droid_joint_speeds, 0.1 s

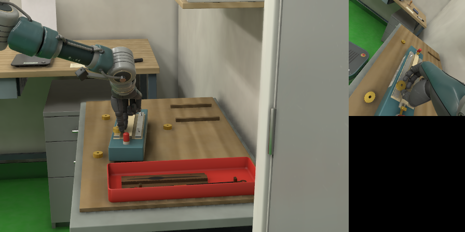R joints 44 71 -70 93 114 -55 -80, 434 -284 84, 0 0 -100, 12 99 0, 13, tips 13 33 123, 22 69 125, 6 53 123, -9 40 65, -21 39 58. Torso joints 792. Base. Camera 415 -1785 623, 10 94 -32, 99 -11 0

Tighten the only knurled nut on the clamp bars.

[-0.02, 0.05, 0.00, 0.10, -0.01, 0.03, 0.04, 0.59, 0.013, -0.034, 0.001, 0.000, 0.000, 0.000, 0.000, 0.025, 0.002, 0.000, 0.000, 0.009, 0.000, 0.000, 0.000, 0.000, 0.000, 0.000, 0.00]
